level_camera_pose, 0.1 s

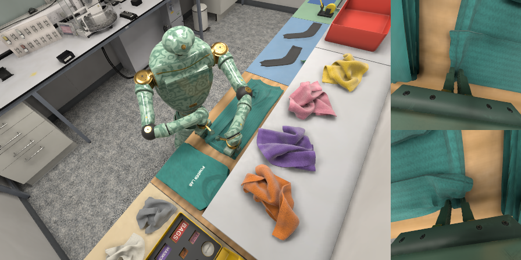R -70 1038 656, 1 100 1, -62 1 -79, 22. L 88 1033 511, 1 100 1, 62 -1 78, 9. Base. Camera 1054, -10 82 56, 99 12 0
R482759414501600501438501421022 L522758378501600501562499578009 B500500500

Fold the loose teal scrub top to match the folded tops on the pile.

R482761414500600500438500421012 L522758378501600501562499578007
